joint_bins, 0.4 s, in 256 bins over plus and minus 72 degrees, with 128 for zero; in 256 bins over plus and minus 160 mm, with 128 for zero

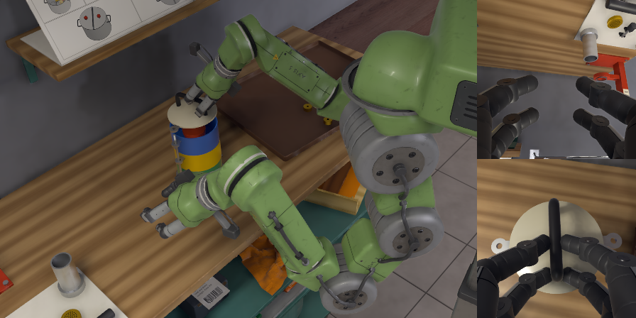R joints -27 -4 67 66 124 120 -110, 595 -6 237, 57 0 -82, 0 -100 0, 6, tips 19 -12 146, 18 11 146, -18 12 146, -18 -11 146. L joints 39 -15 32 140 151 146 16, 420 322 276, 75 1 -67, -2 100 0, 35, tips 18 26 147, 18 -26 146, -18 -26 146, -18 26 146. Torso joints 742. Base. Camera -103 784 997, 45 -59 -67, -83 -56 -6

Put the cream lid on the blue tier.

128 127 126 130 129 125 132 0 128 128 128 128 128 128 128 128 128 128 128 128 128 128 128 128 128 128 128 73 128 128 128 128 128 128 128 128 128 128 128 128 128 128 128 128
